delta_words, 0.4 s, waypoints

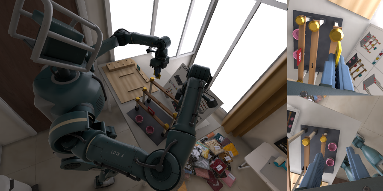R 199 490 354, 1 100 0, -46 0 -89, 41. L 128 563 688, 0 100 0, 79 0 62, 3. Base. Camera 869, 6 74 67, 100 -8 0

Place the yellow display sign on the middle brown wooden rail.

R right 0 L right 11 down 63 near 100 ccw 3 close 3 B500500500
